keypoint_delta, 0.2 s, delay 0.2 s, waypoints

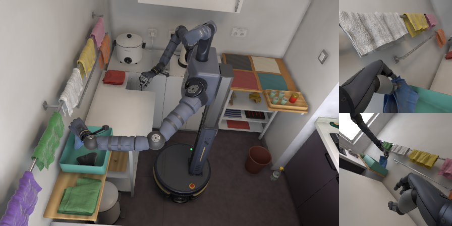R -89 1218 1401, -47 71 -53, -47 -71 -53, 22, tips 15 21 124, 15 72 125, 6 44 74, -10 40 66, -21 39 60. L -398 1079 875, -30 78 55, 61 60 -51, 0, tips 16 -38 125, 16 -54 126, 7 -45 63, -10 -43 56, -22 -42 51. Base. Camera 1370, 7 73 68, 100 -9 0

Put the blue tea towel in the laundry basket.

R500499499502505505498499500t500500500i500500500m501500499r500500500l501500500 L493505500t503471487i506529486m500500500r500500500l501501502 B500500500
